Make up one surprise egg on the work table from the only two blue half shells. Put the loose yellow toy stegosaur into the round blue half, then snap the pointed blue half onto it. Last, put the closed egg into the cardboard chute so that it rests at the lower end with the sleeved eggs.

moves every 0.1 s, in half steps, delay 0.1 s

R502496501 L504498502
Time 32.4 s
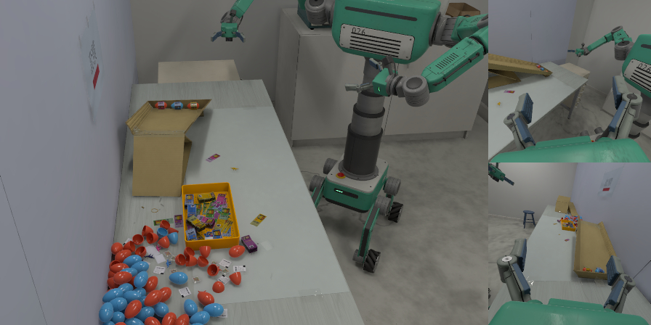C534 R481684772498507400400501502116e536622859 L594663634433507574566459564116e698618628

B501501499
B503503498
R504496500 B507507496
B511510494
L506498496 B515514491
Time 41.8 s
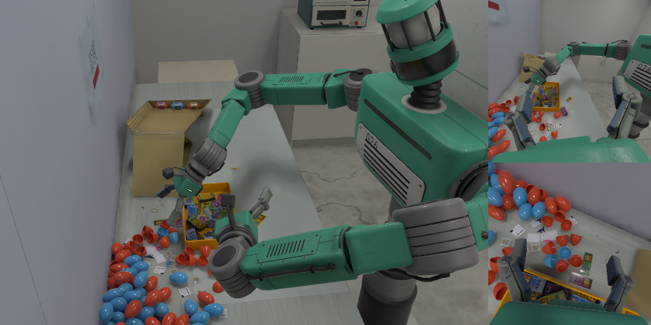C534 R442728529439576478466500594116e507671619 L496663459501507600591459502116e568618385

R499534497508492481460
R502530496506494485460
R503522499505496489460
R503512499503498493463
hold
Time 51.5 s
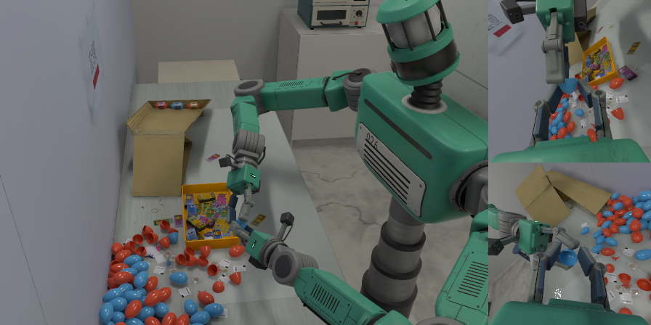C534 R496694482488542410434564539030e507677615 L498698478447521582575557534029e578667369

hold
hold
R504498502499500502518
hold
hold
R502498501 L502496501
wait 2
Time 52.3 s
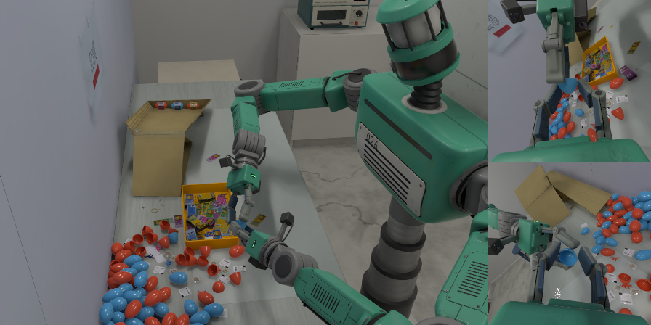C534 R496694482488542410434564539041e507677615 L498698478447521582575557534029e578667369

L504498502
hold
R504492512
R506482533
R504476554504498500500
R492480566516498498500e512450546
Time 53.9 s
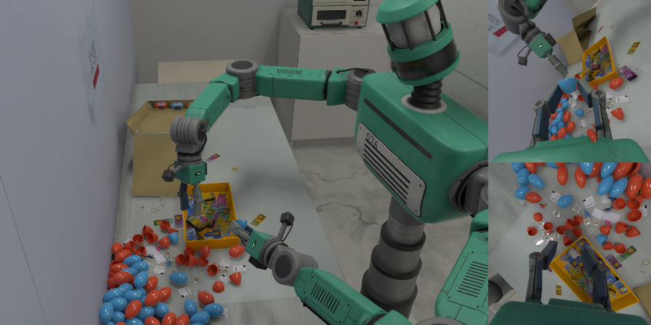C534 R462712512503597477432519571043e498655601 L498698478447521582575557534028e578667369

R445574529530498499500
R460574523520498499500
R472564517513498501500
R480552511508498501500
R489534506506500502500
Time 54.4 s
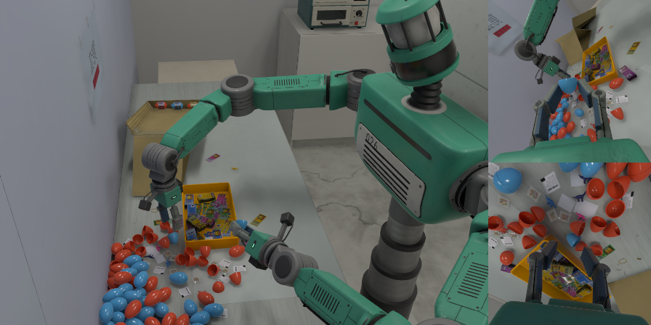C534 R448731519506600501431503572043e496661585 L498698478447521582575557534028e578667369

hold
hold
hold
hold
R502498501
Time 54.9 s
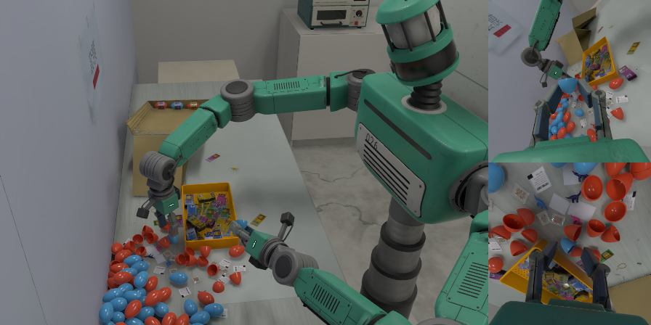C534 R446736520505600504431501572043e496663582 L498698478447521582575557534028e578667369

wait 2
R505508504498498499500
R507516505498496499500
R505512504
R504502502500498500500
R503506499
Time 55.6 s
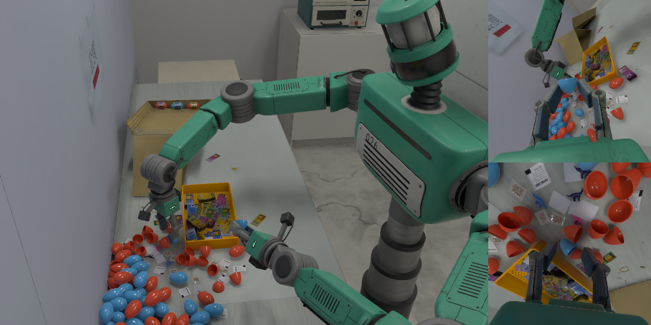C534 R447739521506600503430502571043e497664583 L498698478447521582575557534028e578667369

R504516502
R504520502
R504520502
R504516502
R504510502
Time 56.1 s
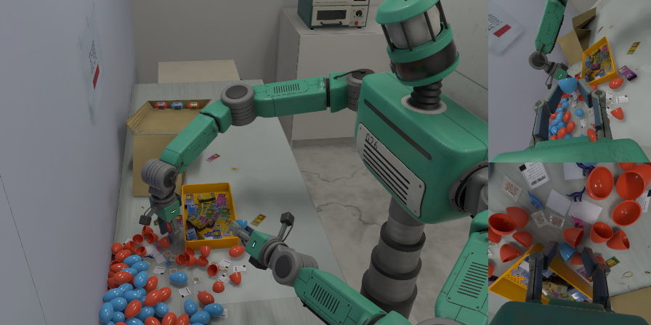C534 R447743521506600503429502571043e497667582 L498698478447521582575557534028e578667369

R502506501
R502506501
R504508502
R504508502
R504508502
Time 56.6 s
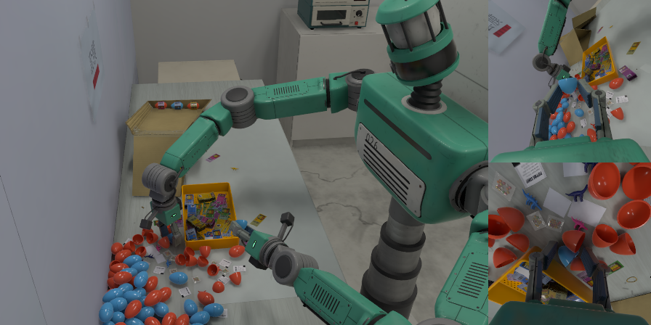C534 R447746521506600503429502571043e497668582 L498698478447521582575557534028e578667369

R504506502
hold
R502500501
R502498501
R502498501500500500488
hold
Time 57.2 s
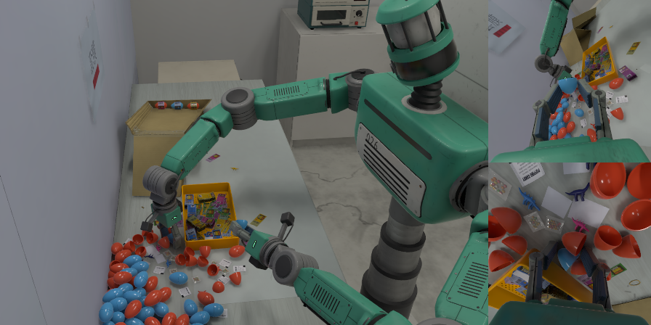C534 R447748521506600503430502571043e497669581 L498698478447521582575557534028e578667369

hold
hold
hold
hold
hold
R504498500500500500497
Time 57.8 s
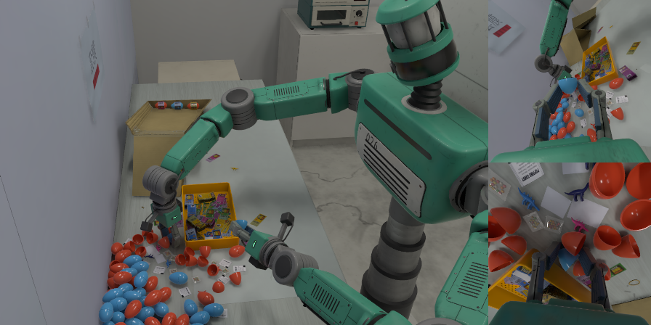C534 R447748521506600504430501571033e497669581 L498698478447521582575557534028e578667369

hold
R502498501
hold
hold
R502496501
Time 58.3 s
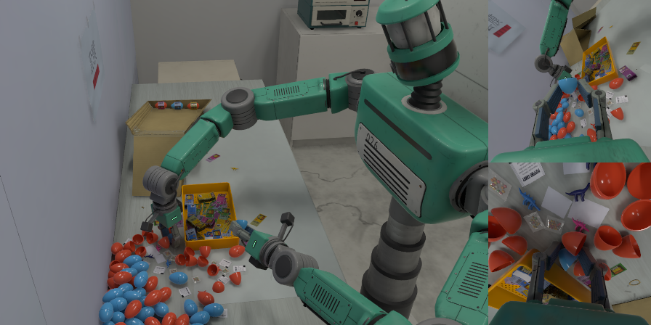C534 R447748521506600504430501571032e497669581 L498698478447521582575557534028e578667369

R502484501
R502466501
R502450501
R504442502
R511430509500502500500
R523418518500504500500
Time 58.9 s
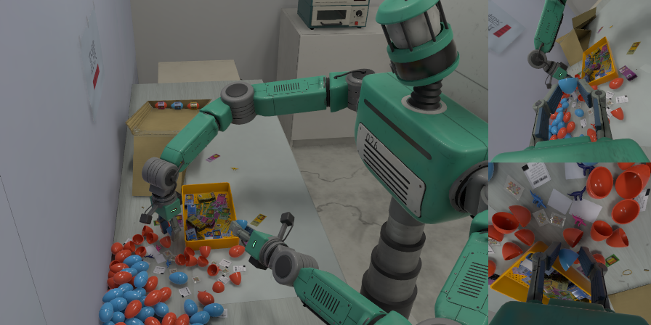C534 R447741521506600504430501571032e497664583 L498698478447521582575557534028e578667369

R542420534501508498500e503468557
R560434548499510497500
R576460563499512497500
R590482571501514498500
R595496575501516498500
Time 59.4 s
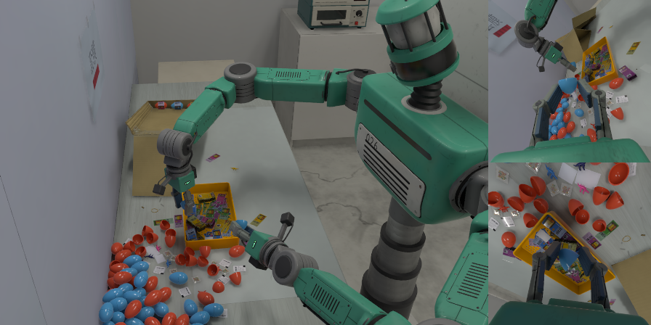C534 R459723530506600503435502576032e499656602 L498698478447521582575557534028e578667369

R595500575501514498500e536504591
R585500567501512498500
R574500556501512498500
R558500543501510498500
R544500531501506498500
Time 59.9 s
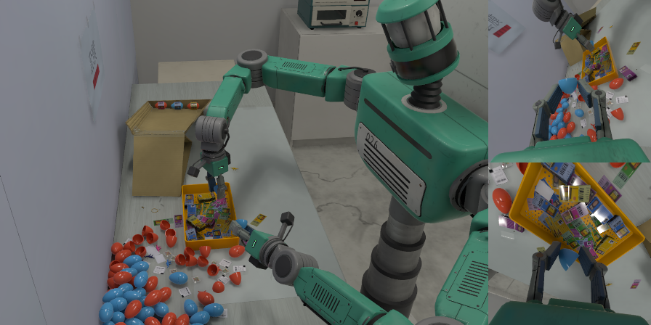C534 R482723548506600502444502583032e508655626 L498698478447521582575557534028e578667369

R526500517
hold
hold
hold
R503496499
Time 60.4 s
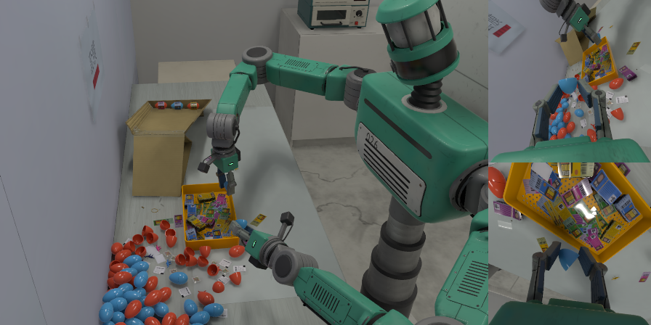C534 R487723553506600502447502585032e511655631 L498698478447521582575557534028e578667369

hold
hold
R503496497
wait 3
B499498500
B495492499
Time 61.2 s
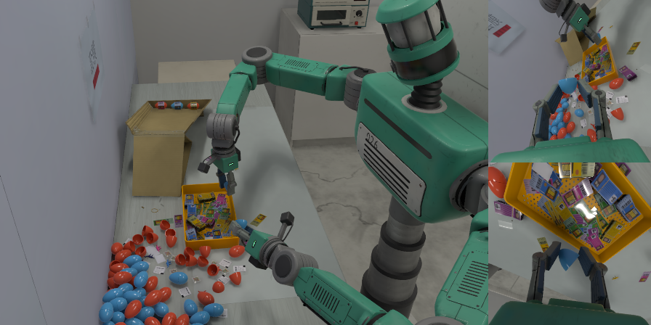C534 R487723553507600502447502585032e511654630 L498698478447521582575557534028e578667369

R502496501 B489482499
B483472498
B478463498
B474456497
B470450496
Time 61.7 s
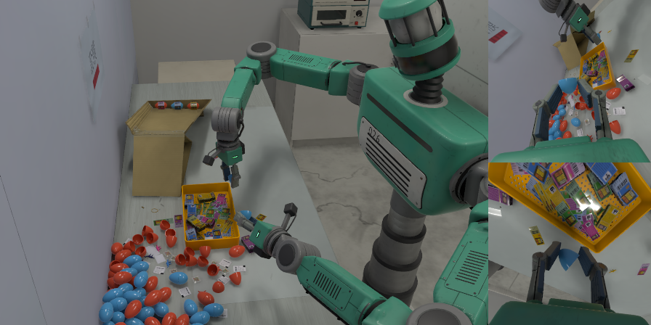C534 R491722564507600503447501585032e515654644 L501698490448521583575557534028e580667382

B467447496
B465444496
B465442496
B464442495
B465443495
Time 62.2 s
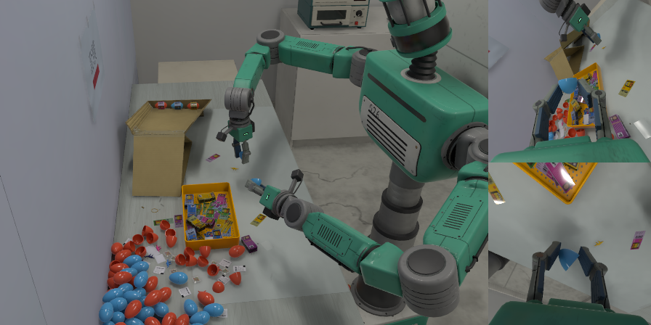C534 R499723599507600502448502586032e525654677 L508698525449521583576557532028e586667414

B467447496
B471452497
B474458497
B479465497
B484474498
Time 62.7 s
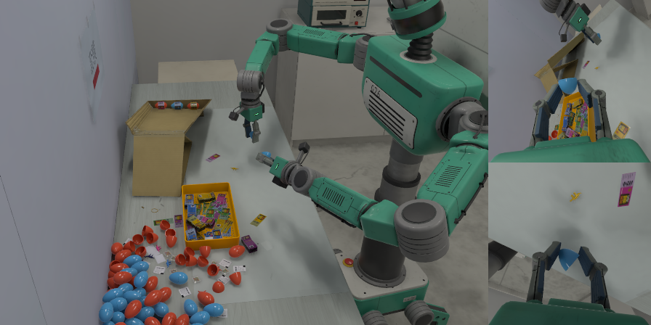C534 R508723632507600501450502586032e535654709 L516698558450522584576557531028e593667445

B490483498
hold
hold
hold
hold
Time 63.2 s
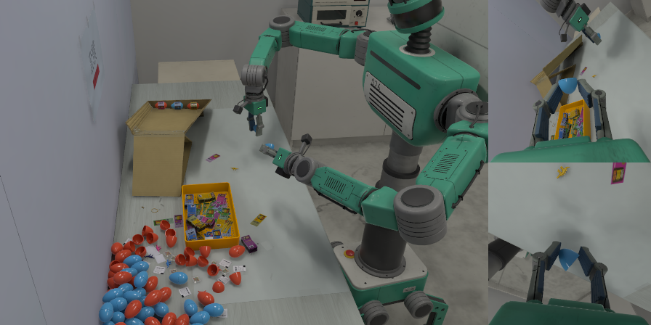C534 R511723642507600501450502587032e537654717 L519698567450522584576557531028e595667453

hold
hold
hold
hold
hold
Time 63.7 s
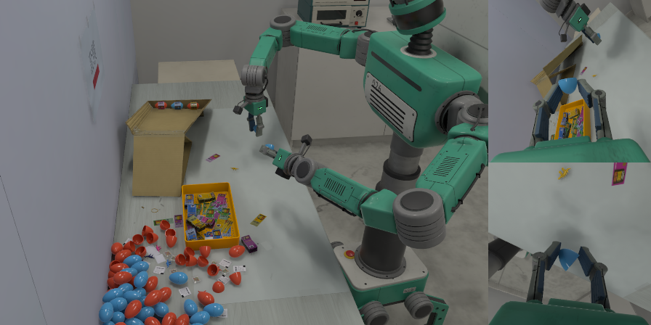C534 R511723641507600502450502587032e538654718 L518698567450521584577557531028e594667454

hold
R503524497
R502554494
R502576494
R500578494
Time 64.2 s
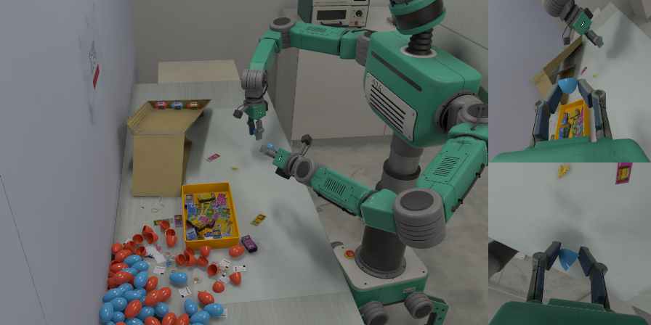C534 R511729641507600502450502587032e537657717 L519698567450521584576557531028e594667454

R502570494
R502554496
R503538497e497526490
R503524499501500503514
R503510499
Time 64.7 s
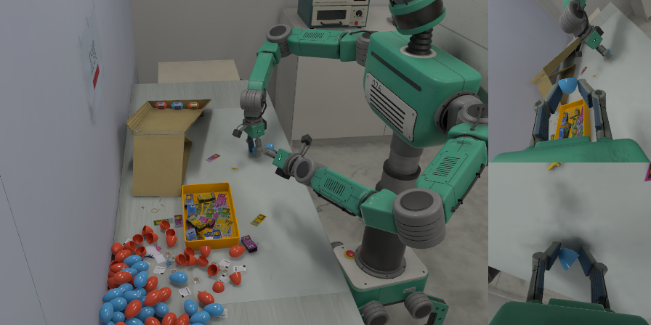C534 R511746640507600502450502587032e536664714 L518698567450521584576557531028e594667454

hold
hold
hold
hold
hold
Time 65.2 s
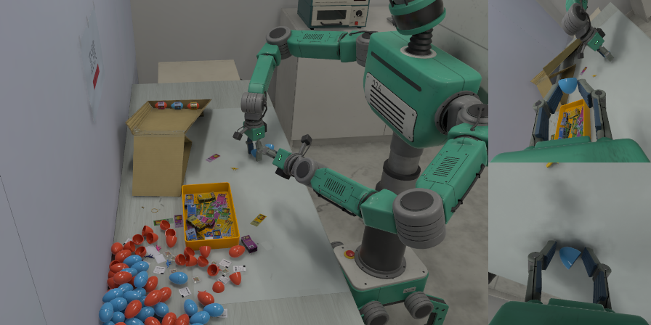C534 R511748640506600503450501587046e536665713 L519698567450521584576557531028e594667454

hold
hold
hold
R500478500
R499456497500502500500
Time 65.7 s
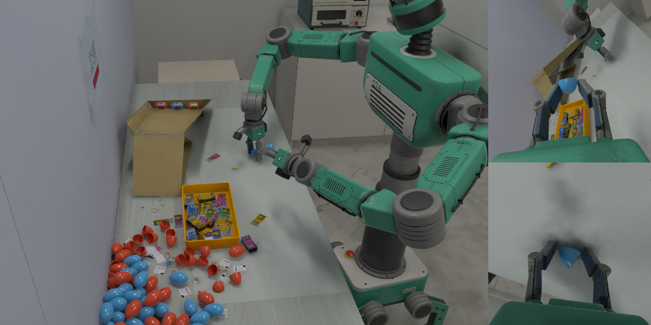C534 R511748640506600503450501587046e536665713 L518698567450521584576557531028e594667454

R495440491500506506500
R490438487501512513500
R486444477503520525500
R481456468503530536500
R475468460503536545500e479502466
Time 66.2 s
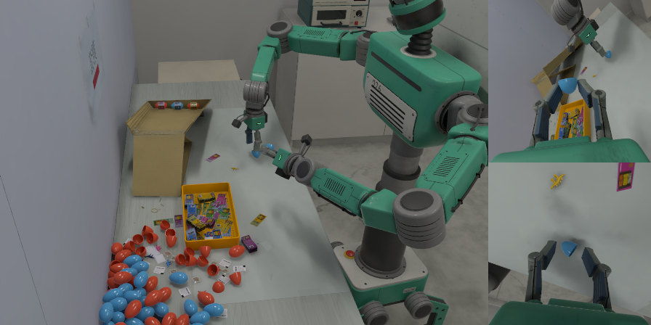C534 R508735637496600503458496591046e535659714 L519698567450521584576557531028e594667454

R473476454501540550504
R472490452495540554500
R473506454491538555506
R474514457490534552500
R477516462489530547500
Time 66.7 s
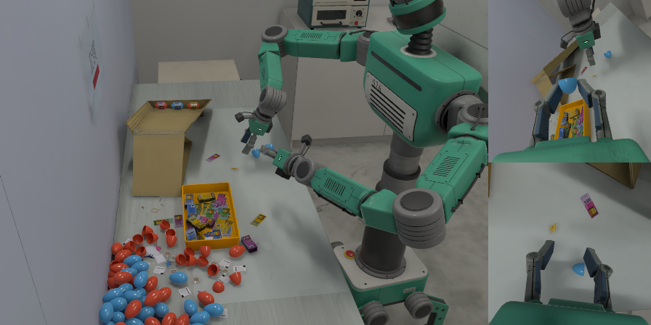C534 R501731626456589510496488599052e529661703 L519698566450521584576557531028e594667454

R481514468490526539500
R486512475493522534500
R491508479495516528500
R493504484496512520503
R497502492498506510500
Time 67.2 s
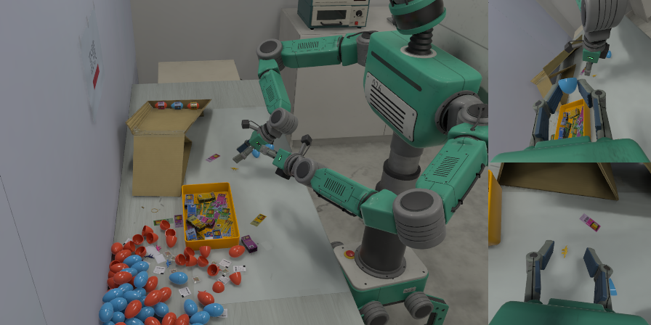C534 R496735618431570516521498598052e526670689 L519698566450521584576557531028e594667454

hold
R502498501499500502500
hold
hold
hold
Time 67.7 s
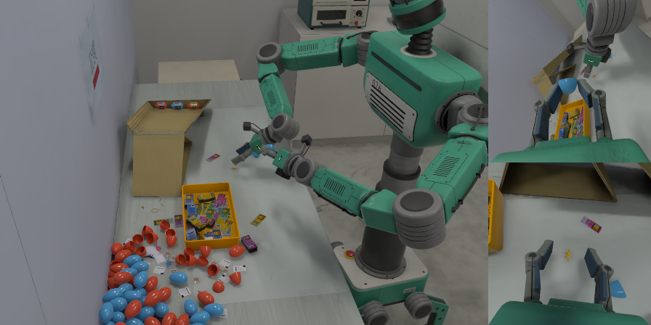C534 R495736617428567517524501597055e526672687 L519698566450521584576557531028e594667454

hold
hold
R500498504
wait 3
R494516504500500500483
R489536506502498501477
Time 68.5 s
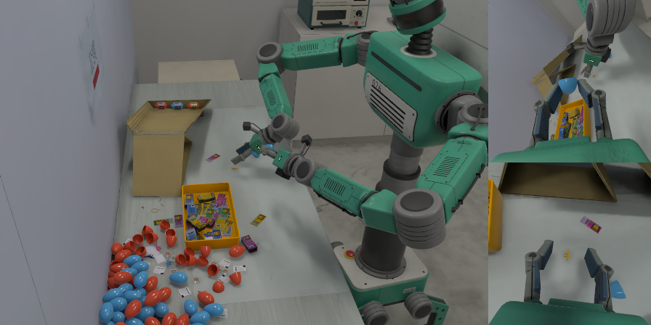C534 R495736617428567517524501597055e526672688 L519698566450521584576557531028e594667454

R491544507
R496540505
R499532502
R502522501
R502512501
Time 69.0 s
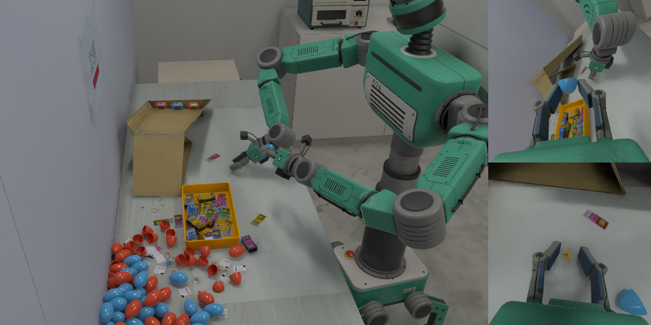C534 R492746619428567518523500597032e527676687 L519698566450521584576557531028e594667454

hold
hold
R502504501501500498490
R502504501501500498490
R502502501499500497490
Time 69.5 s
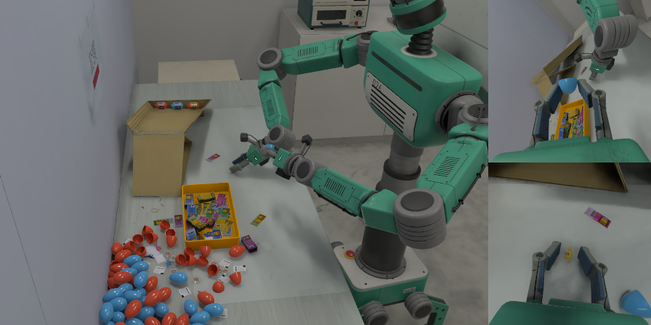C534 R492747618427566518523500597032e527677686 L519698566450521584576557531028e594667454

hold
R502504501500500500487
hold
hold
hold
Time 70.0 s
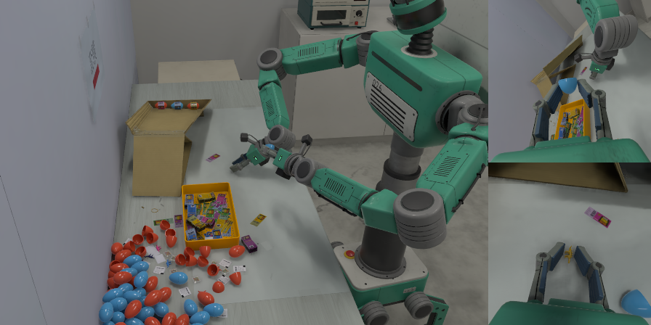C534 R493747618427566518523500597019e527677686 L519698566450521584576557531028e594667454

R501502503
hold
R501502503501500498495
R501502503501500498504
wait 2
R501482503 L500498504503498499500
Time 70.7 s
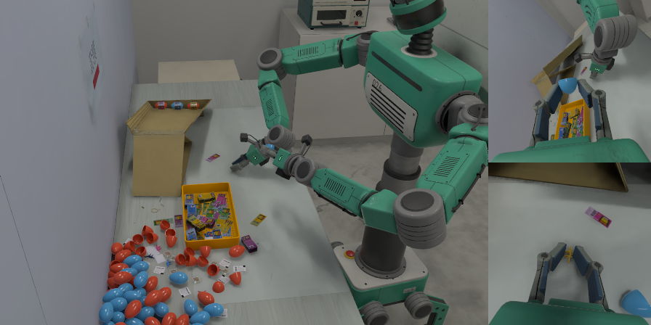C534 R493747618428567517523500597015e527677686 L519698566450521584576557531028e594667454

R501462503 L500498504505496498500
R500440500501496498500 L501498507507494499500
R504432495502490494500e496466516 L504498506507492499500
R506426491507478488500e497456523 L503500508510492497500
R509428489512464481500 L501500507510492497500
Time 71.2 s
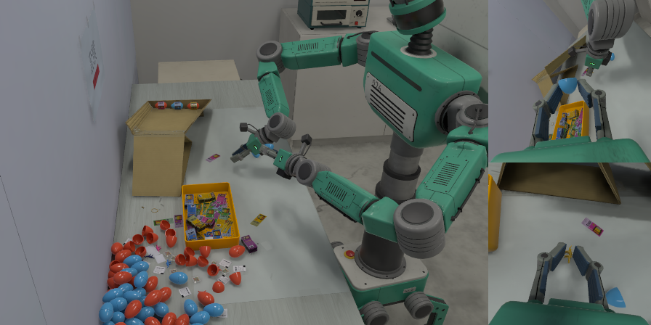C534 R493735618429569515518498598015e526671689 L519699568447518583576553537028e596675455

R509426484516454476500 L501500509510492497500
R510426480518448473500 L501500509512490496500
R510424480518444471500 L500500511514488497500
R512422481518442471500 L500502511514486497500
R512422481519444469500 L500502511515486495500
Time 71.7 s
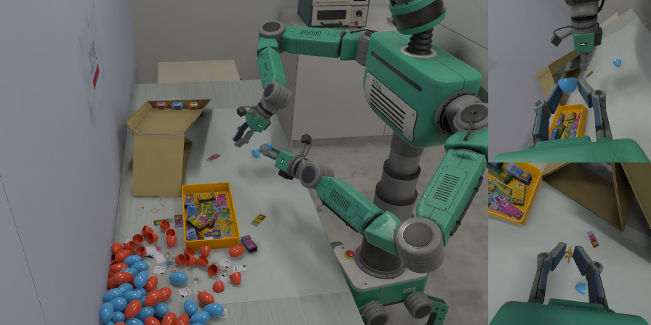C534 R495716613444583497471484594015e526654697 L518699570440511579574546549028e601691459

R513424479517444468500e504450502 L502500512517486494500
R513428479516442472500e504462502 L500500511517486496500
R513434479513440473500e502468496 L500502511515486495500
R514440477510440476500e498476488 L500500511514488497500
R514446476505438476500 L501502509514488497500
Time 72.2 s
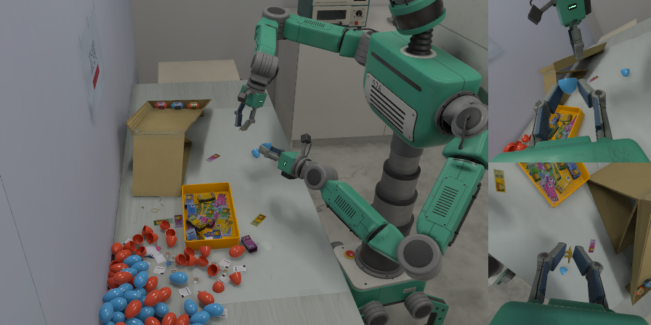C534 R498698608472595487424486563015e528641698 L517700573431504573569535563028e608711469

R514454476500438478500 L501502507512488496500
R514460476497436481500 L501500507512488496500
R515468474492436482500 L501498509512490496500
R516472472490436481500 L501500507510490496500
R517476474490440483500e487524473 L500500506510490497500
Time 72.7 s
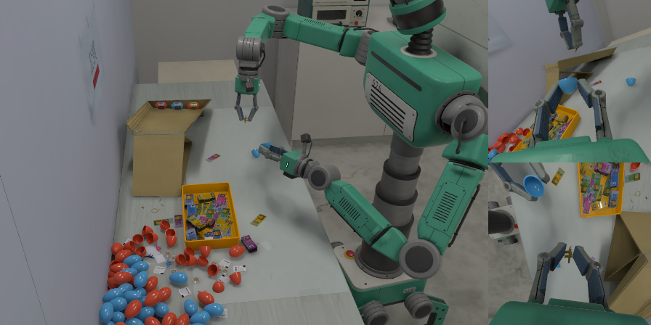C534 R501688601500597477401503511015e527638695 L517701575425499566564525573028e615723480

R518478471489444485500e486524466 L502500505510492497500
R525488460490452487500 L502500505508492497500
R531498446491458490500 L502500505507494499500
R536508437491470494500 L501498503507494499500
R536516437494482498500 L502498501507494499500
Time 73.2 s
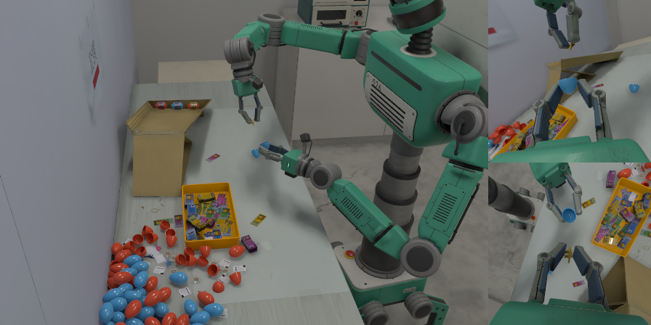C534 R507685591524594474407514466015e523643686 L517702577420496560559518579028e620730490

R532516448496490498500 L503498503505496498500
R522510462496492498500 L503498503504496500500
R513504479
hold
hold
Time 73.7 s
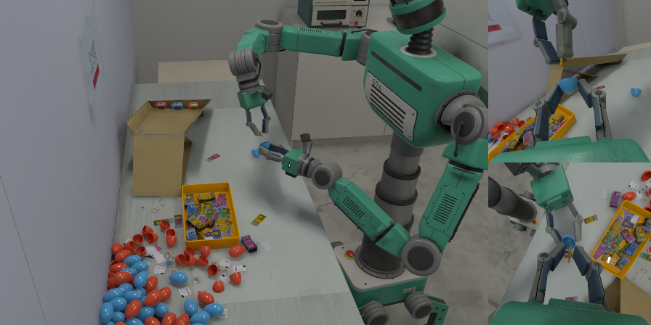C534 R513689581527592473410514458014e521645676 L517702577418495557556514581028e623733496

hold
R509510493500500504500
R518522488499500508500
R518524488499500508500
R510516491498500504513
R506508496
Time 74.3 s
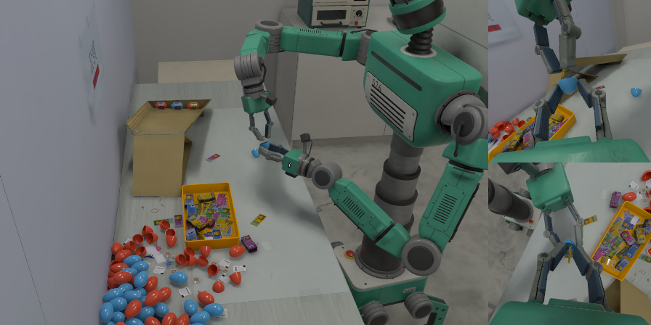C534 R515692579523593473410510458014e521646676 L517702577418495557556514581028e623733496

R503502497
hold
hold
hold
hold
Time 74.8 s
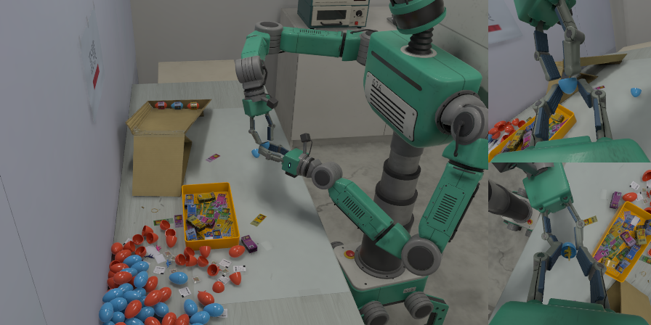C534 R515694578523593472410510458028e521647676 L517702577418495557556514581028e623733496

hold
R497476507
R491456516502500501500
R488448530507502503500
R490462546517502507500
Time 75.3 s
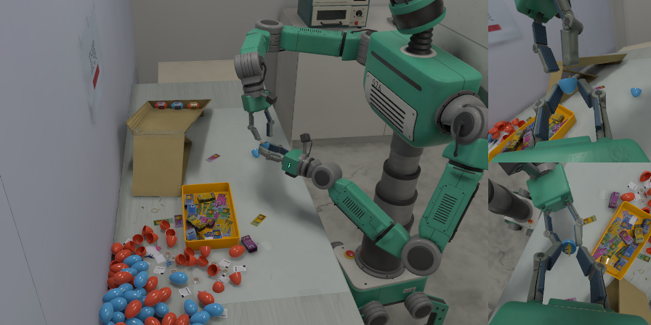C534 R515691579523593472410510458028e521644677 L517702577418495557556514581028e623733496

R494504567530504512500
R501548582540508518503e505490519
R504572590546508521500e503502514
R503574592546508521509
R505574595542508519500
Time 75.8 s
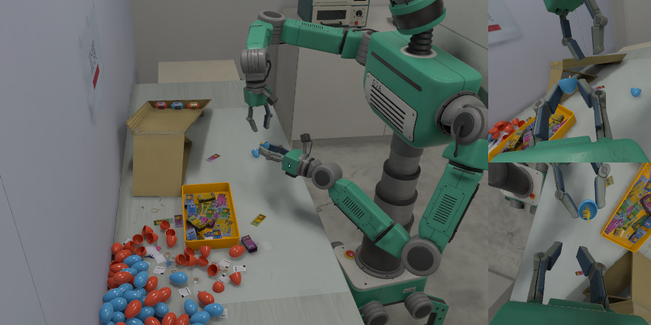C534 R513695598511599498407509465028e523639682 L517703577418495557556514581028e623734496

R505574593537508520512
R507576589534506518500
R506576585532506517500
R505574571524504514500e500532511
R503572555518504509500e499538508
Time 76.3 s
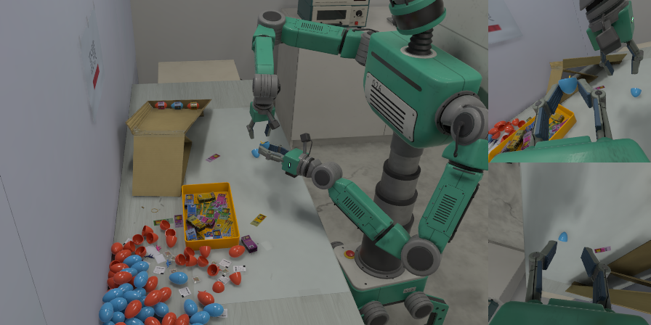C534 R514715622495595531404503474044e523642687 L517702577418495557556514581028e623734496

R504568543512502507500e498536504
R502562531509502506500e498532499
R504550523e500530500
R504536517504500502500
R503516508
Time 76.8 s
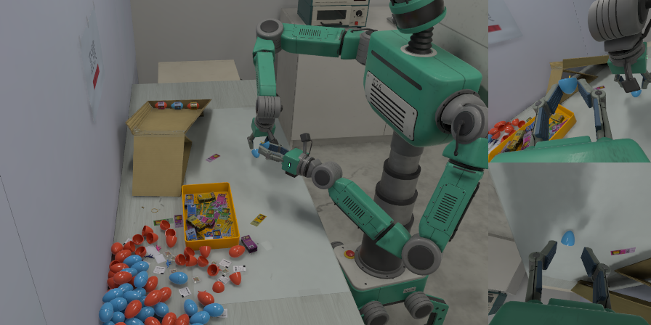C534 R514733633490591541403501476044e523651688 L517702577418495557556514581028e623733496

R502504501
hold
R503496499
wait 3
R503496497
hold
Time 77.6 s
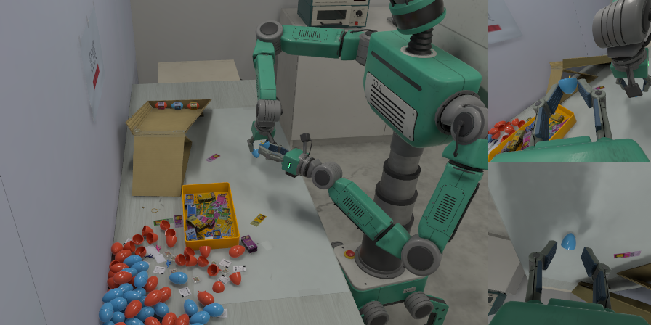C534 R514736634490590542403500476044e523652688 L517702577418495557556514581028e623734496

hold
hold
R499510508497500501500
R496522516496498500500
R497530518
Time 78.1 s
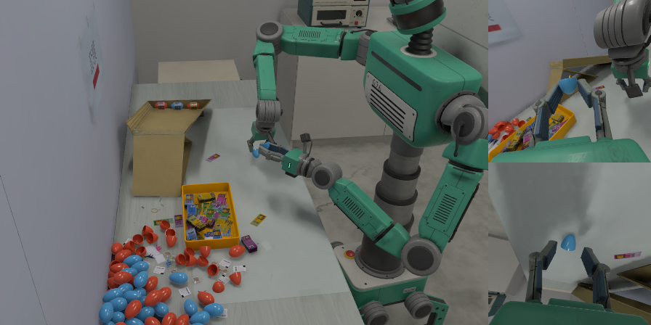C534 R514738635490591541403500476044e524652689 L517702577418495557556514581028e623734496

R497528514
R498524510
R501518509
R501516509
R499514508
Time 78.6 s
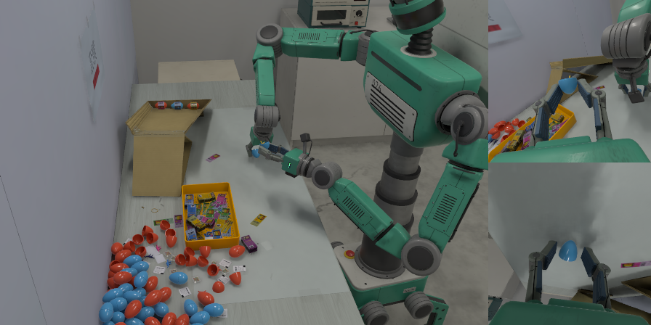C534 R513745639490591540403500475044e524656691 L517702577418495557556514581028e623734496

R500508504
hold
hold
R503496499500500500460
R501496498500500500460
R501498498500500500460
